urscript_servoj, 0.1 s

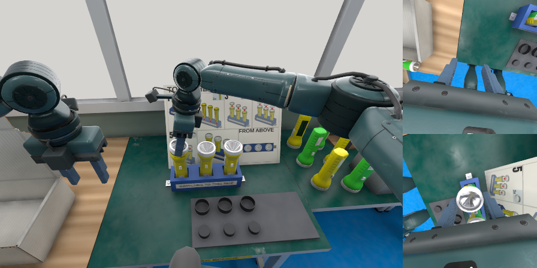R joints 90 11 -90 75 95 -80 -27, 510 31 184, 0 20 -98, 100 -1 0, 54. L joints 96 57 -89 122 96 -94 64, 379 216 221, 0 0 -100, -1 -100 0, 52. Torso joints 414. Base. Head -4 40. Camera 114 -6 551, 76 -5 -64, -7 -100 0
servoj([1.5662, 0.1983, -1.5692, 1.3053, 1.6576, -1.3889, -0.4665]) # right
rq_move(129) # right
servoj([1.6718, 0.9995, -1.5479, 2.1230, 1.6779, -1.6320, 1.1206]) # left
rq_move(135) # left
set_torso([0.414])
set_base([0.000, 0.000, 0.0000])
set_head([-0.0697, 0.6987])

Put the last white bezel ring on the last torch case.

servoj([1.5836, 0.1566, -1.5921, 1.2743, 1.6445, -1.4285, -0.4530]) # right
rq_move(142) # right
servoj([1.6725, 1.0003, -1.5472, 2.1236, 1.6789, -1.6323, 1.1204]) # left
set_head([-0.0678, 0.6990])
